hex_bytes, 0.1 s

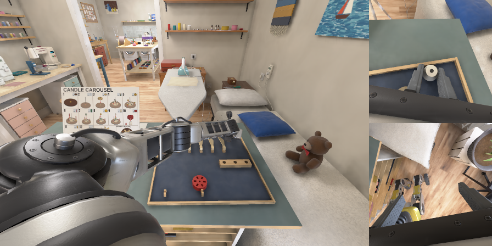R 405 84 -166, 0 100 0, 64 0 -77, 110. L 248 508 632, 26 72 65, 93 0 -37, 28. Base. Head 50 34. Camera 538, 0 56 83, 100 0 0

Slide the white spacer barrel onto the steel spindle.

8008008008008008000008727E17648118027EBFF6800800800800800
